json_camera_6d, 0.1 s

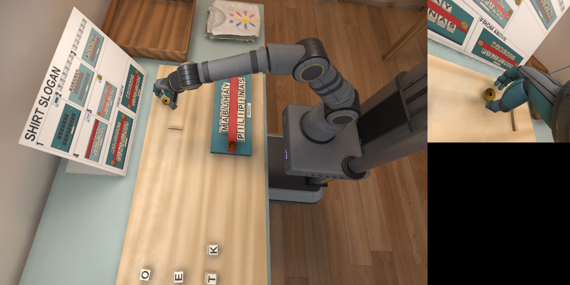R -172 -160 805, -7 38 92, -82 -54 16, 36, tips 12 15 105, 20 63 105, 5 64 105. Base. Camera 739, 7 -37 -93
{"arm": {"position": [-0.172, -0.160, 0.805], "rotation": [-0.562, 0.752, -0.346, -0.825, -0.542, 0.161], "gripper": 0.036, "thumb": [0.012, 0.015, 0.105], "index": [0.020, 0.063, 0.105], "middle": [0.005, 0.064, 0.105]}, "base": [0.000, 0.000, 0.000]}

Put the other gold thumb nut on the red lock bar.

{"arm": {"position": [-0.174, -0.154, 0.818], "rotation": [-0.561, 0.752, -0.345, -0.825, -0.542, 0.161], "gripper": 0.027, "thumb": [0.012, 0.020, 0.105], "index": [0.020, 0.060, 0.105], "middle": [0.005, 0.059, 0.105]}, "base": [0.000, 0.000, 0.000]}
